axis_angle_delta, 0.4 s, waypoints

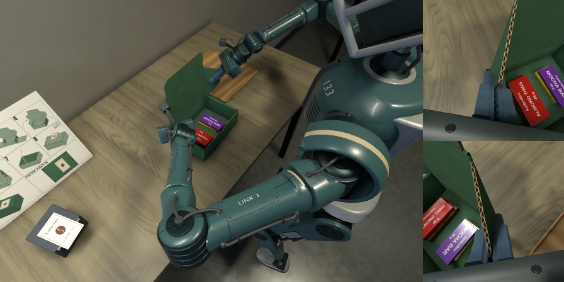R 535 -121 165, 55 51 -66, 69 -72 3, 2. L 531 154 165, 59 -46 -66, -63 -77 -3, 2. Base. Camera 123 562 863, 31 -49 -81, -86 -50 -2

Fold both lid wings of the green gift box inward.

right position: -1.3 1.6 -0.2; rotation: 0.14 -0.25 -0.96 21.1; gripper: 0.0
left position: -1.3 -1.5 -0.6; rotation: -0.07 -0.23 0.97 20.7; gripper: 0.0
base: 0.0 0.0 0.0
